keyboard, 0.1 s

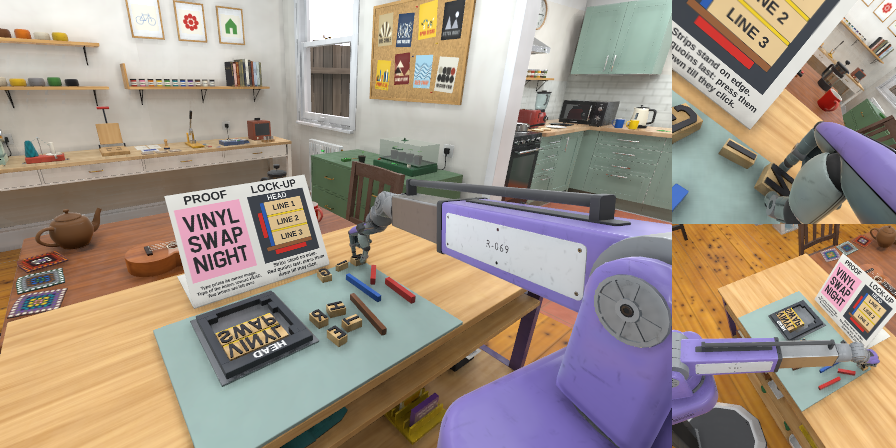R 75 512 975, 0 100 0, -55 0 83, 10, tips 15 26 122, 15 67 123, 6 34 81, -8 30 74, -17 31 65. Base. Camera 550, 0 38 92, 100 -1 0

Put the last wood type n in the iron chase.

> a9 r11 s9 e3 x10 middle 0 0 -1 ring 0 0 -1
